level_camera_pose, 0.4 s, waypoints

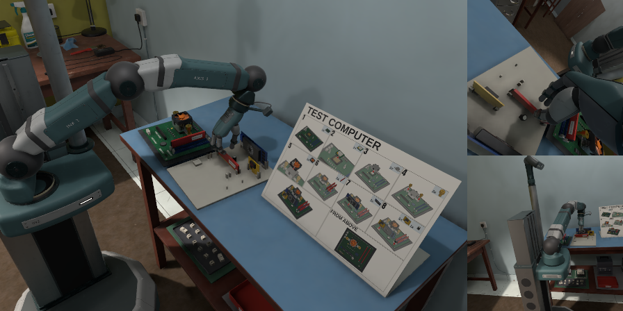R -20 662 943, 5 98 18, -84 14 -52, 18, tips 15 30 124, 22 63 125, 4 63 125. Base. Camera 735, 0 59 81, 100 0 0
R495666486505598518416514448018t500500500i500500500m500500500 B500500500

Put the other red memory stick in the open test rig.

R496674486505598518416514447018
